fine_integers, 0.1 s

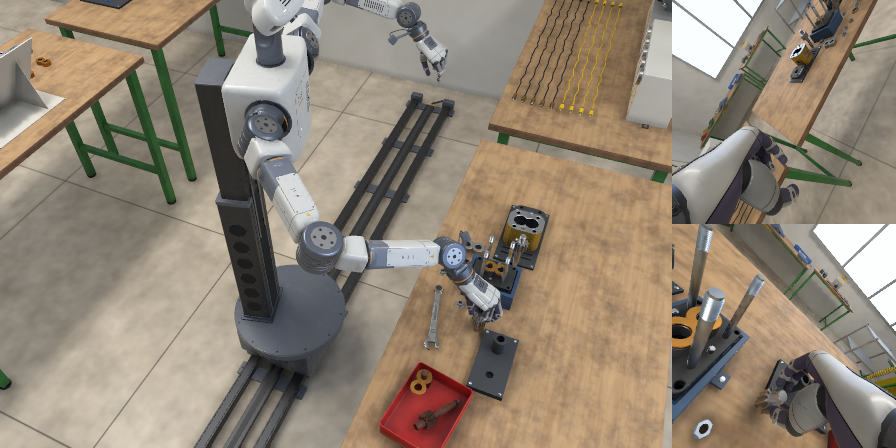R 671 -413 75, 1 -8 -100, 97 -25 3, 26, tips 15 26 125, 24 67 125, 7 67 126, -10 40 66, -22 39 59. L 479 465 218, 15 15 -98, -78 62 -2, 19, tips 15 -23 124, 15 -71 125, 7 -44 74, -10 -41 66, -21 -40 59. Base. Camera 497 -1351 1372, -14 67 -73, 98 18 -3
67105,-41253,7523,24359,18808,-633,2649,1454,2577,12468,2363,6708,12501,658,6745,12555,-1003,3998,6581,-2167,3900,5928,47853,46475,21754,-12852,26492,1008,1906,1469,-2320,12415,1505,-7073,12542,659,-4379,7415,-957,-4052,6570,-2104,-3952,5917,0,0,0

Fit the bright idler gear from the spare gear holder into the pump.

67064,-41222,7622,24347,18800,-619,1880,1454,3177,12468,2363,6308,12601,658,6145,12555,-1006,4009,6574,-2147,3901,5929,47823,46488,21757,-12852,26490,1001,1904,1494,-2366,12418,1498,-7049,12537,655,-4389,7436,-958,-4051,6574,-2169,-3953,5910,4,-2,1
